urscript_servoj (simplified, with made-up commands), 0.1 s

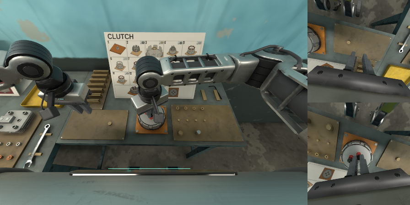R joints 73 14 -90 112 73 -92 68, 312 11 93, 0 0 -100, -49 87 0, 9. L joints 64 71 -72 135 80 -92 62, 306 250 133, 0 0 -100, 1 100 0, 22. Torso joints 439. Base. Head 0 57. Camera 110 0 489, 54 0 -84, 0 -100 0
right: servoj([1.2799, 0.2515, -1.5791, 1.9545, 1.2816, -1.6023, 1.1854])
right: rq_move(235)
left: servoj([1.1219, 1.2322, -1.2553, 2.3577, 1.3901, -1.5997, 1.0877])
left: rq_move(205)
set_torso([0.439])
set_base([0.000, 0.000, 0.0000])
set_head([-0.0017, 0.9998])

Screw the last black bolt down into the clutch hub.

right: servoj([1.2238, 0.2515, -1.5270, 1.9552, 1.2447, -1.6540, 1.6830])
right: rq_move(254)
set_base([0.000, 0.000, 0.0004])
set_head([-0.0002, 0.9977])
